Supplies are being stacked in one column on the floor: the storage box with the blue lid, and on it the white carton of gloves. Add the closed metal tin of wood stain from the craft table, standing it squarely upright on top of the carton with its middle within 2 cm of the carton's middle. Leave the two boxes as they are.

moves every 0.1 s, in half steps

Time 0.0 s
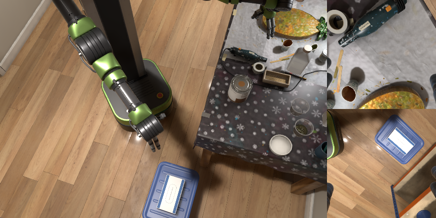C564 R465774354500600500545500411126t500425646i512574647m488574647e425688404 L609785503500600500455500589126t500575645i512426647m488426647e533720509

R494496505 L496498502
R495500503498502496500 L497498499498498496500
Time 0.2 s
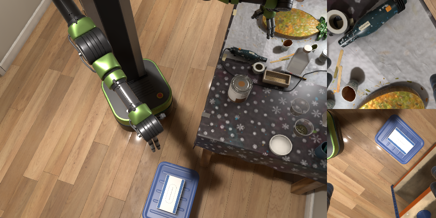C564 R464774353500600500545500411126t500425646i512574647m488574647e425687404 L609785503500600500455500589126t500575645i512426647m488426647e533720509

R496504497498504492500 L497498495493494490500
R498512492495508485500 L498496490487490482500
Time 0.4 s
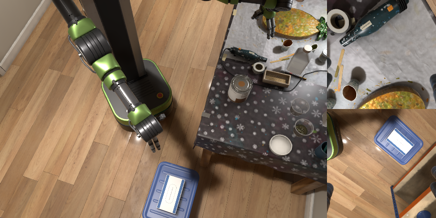C564 R465775353502600500544499410126t500425646i512574647m488574647e424689404 L609785502502600499453502588126t500575645i512426647m488426647e533721509

R500516487493512477500 L497492484479484475500
R499520483491516471500 L494486478474480468500
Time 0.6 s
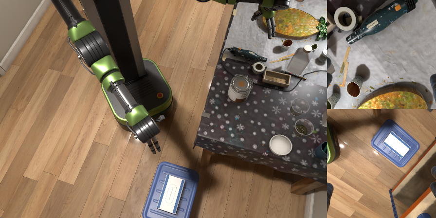C564 R465776352507600498541495409126t500425646i512574647m488574647e422693405 L609785501509599494450510586126t500575645i512426647m488426647e530723510

R496518482492518469500 L492480475471478467500
R492514484492518469500 L492474473468476466500
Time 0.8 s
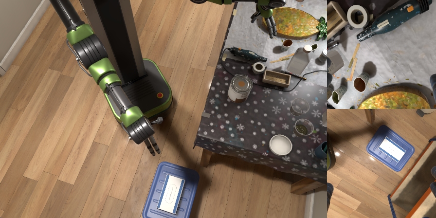C564 R465778350515599495536490407126t500425646i512574647m488574647e418700407 L609784498518597487447521582126t500575645i512426647m488426647e525727511

R490510483491518467500 L488468470469476468500
R487504486491518467500 L487462468468474469500
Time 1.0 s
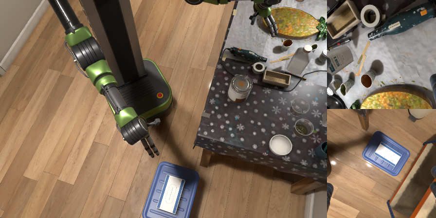C564 R465779348523597492531485406126t500425646i512574647m488574647e414705409 L609781496528594481444532576126t500575645i512426647m488426647e520730513

R481500489491518467500 L485456467466474470500
R477494493493518466500 L484450466465472472500
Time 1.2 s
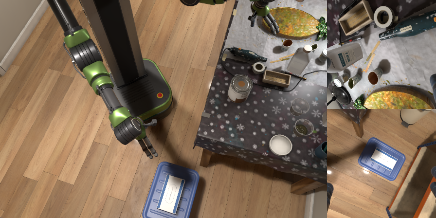C564 R464779347531594488525480405126t500425646i512574647m488574647e410710412 L608778493537590475442543569126t500575645i512426647m488426647e515733514

R474490497493518466500 L481446465464472475500
R471484499493518466500 L477440462463472478500
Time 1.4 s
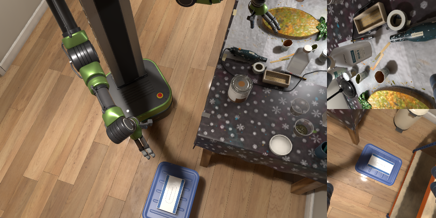C564 R463778347539591485518477405126t500425646i512574647m488574647e406715415 L607774490545584470440553560126t500575645i512426647m488426647e511735515

R468480502493518466500 L475438461460472481500
R462474505493518466500 L474434459458470482500
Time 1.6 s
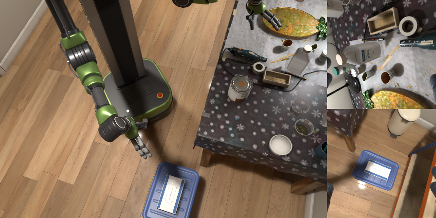C564 R461776347546587481511473404126t500425646i512574647m488574647e401720418 L606769487551578465439562549126t500575645i512426647m488426647e507737516

R458472509493518466500 L474434459458470487500
R454466511493516466500 L471432458459470488500
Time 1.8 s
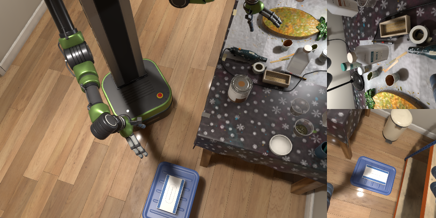C564 R458774347552582477504471404126t500425646i512574647m488574647e397724422 L604764484557572461438569537126t500575645i512426647m488426647e503738517

R451464514494516465500 L470430456458472491500
R450460515494516465500 L468432456458472496500
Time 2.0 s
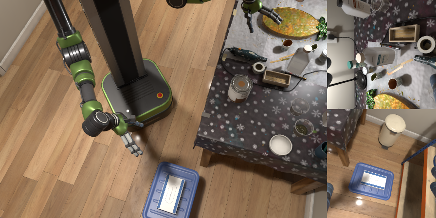C564 R454771348558577474498469405126t500425646i512574647m488574647e393728426 L602759480562567459437574525126t500575645i512426647m488426647e500739518

R448458516496516464500 L470430455457472498500
R444454518496516464500 L470432455457472503500
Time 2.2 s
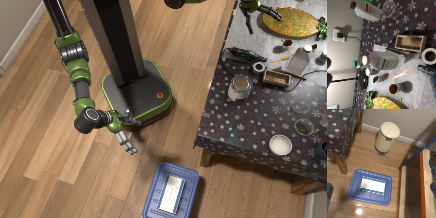C564 R451768349564571470491469406126t500425646i512574647m488574647e389731430 L600754477565562456436576511126t500575645i512426647m488426647e498740518

R442454519496516464500 L469434453457472507500
R441454519499516465500 L467436454457472512500
